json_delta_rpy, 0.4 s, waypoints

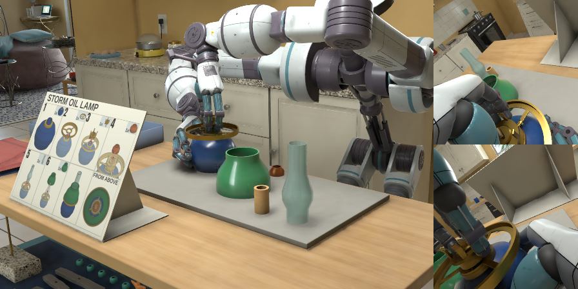R 642 -240 916, 23 86 -45, 97 -26 1, 119, tips 22 -21 149, 30 134 152, 6 124 155. L 644 -226 1007, 0 -1 -100, -64 -77 1, 50, tips 22 -25 153, 34 -92 155, 9 -97 154. Camera 1973 732 1418, -79 -55 -28, -56 82 -4

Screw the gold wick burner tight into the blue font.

{"right": {"position": {"x": -0.6, "y": 0.5, "z": 0.1}, "rotation": {"roll": -0.3, "pitch": 0.4, "yaw": -0.7}, "grip": 0.96, "thumb": {"thumb_x": 2.2, "thumb_y": 23.2, "thumb_z": 5.0}, "index": {"index_x": -2.6, "index_y": -22.3, "index_z": 6.2}, "middle": {"middle_x": 0.5, "middle_y": -4.9, "middle_z": -0.3}}, "left": {"position": {"x": -2.8, "y": 0.5, "z": 0.0}, "rotation": {"roll": 0.1, "pitch": -0.6, "yaw": -55.3}, "grip": 0.30, "thumb": {"thumb_x": 0.3, "thumb_y": -12.0, "thumb_z": -1.8}, "index": {"index_x": -1.0, "index_y": 6.8, "index_z": -1.2}, "middle": {"middle_x": 0.0, "middle_y": 6.6, "middle_z": -1.3}}}
